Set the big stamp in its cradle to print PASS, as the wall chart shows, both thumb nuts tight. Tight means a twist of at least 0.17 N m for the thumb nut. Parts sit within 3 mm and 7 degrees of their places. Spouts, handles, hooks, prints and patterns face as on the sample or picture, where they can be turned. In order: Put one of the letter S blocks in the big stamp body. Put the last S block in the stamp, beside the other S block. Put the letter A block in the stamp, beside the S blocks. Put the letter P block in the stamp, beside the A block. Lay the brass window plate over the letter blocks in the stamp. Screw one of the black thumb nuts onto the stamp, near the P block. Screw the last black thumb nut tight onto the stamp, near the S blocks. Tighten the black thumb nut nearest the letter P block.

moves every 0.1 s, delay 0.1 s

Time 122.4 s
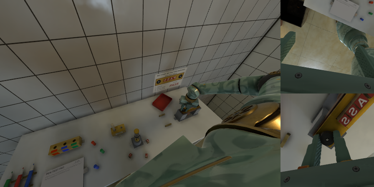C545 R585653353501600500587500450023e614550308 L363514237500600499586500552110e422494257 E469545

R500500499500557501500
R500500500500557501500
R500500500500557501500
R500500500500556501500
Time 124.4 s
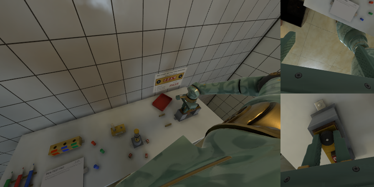C545 R585654353500600500504500600023e614551308 L363514237500600499586500552110e422494256 E469545

R500500500500555500500
R500500500500547500500
R500500500501535500500
R500500500501519500500
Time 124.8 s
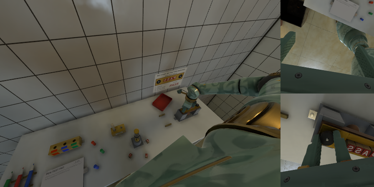C545 R585654353500600500567500575023e614551308 L363514237500600499586500552110e422494257 E469545

hold
R500500500500501500500
hold
hold
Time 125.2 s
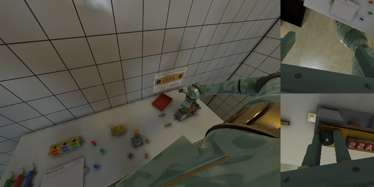C545 R585654353500600500571500571023e614551308 L363514237500600499586500552110e422494256 E469545

R500500500501500500510
hold
hold
hold
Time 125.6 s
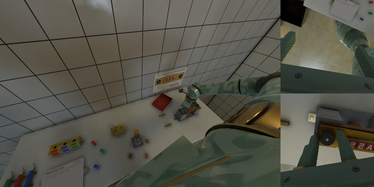C545 R584654353500600500571500571033e614551308 L363514237500600499586500552110e422494256 E469545

R500500500500498500500
R500500500500487500500
R500499500500474499500
R500499500500459499500
